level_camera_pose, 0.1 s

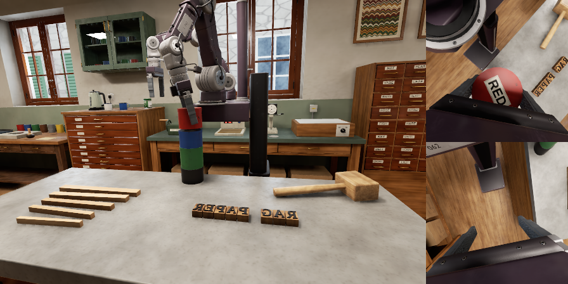R -307 -6 1224, 0 100 0, -21 0 -98, 110. L -86 92 831, 21 98 6, 28 0 -96, 92. Camera 339, -1 21 98, 100 3 0
R423499556500600500479500402110 L478523458521598506528500404092

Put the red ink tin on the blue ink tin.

L478524458520598506528500404082
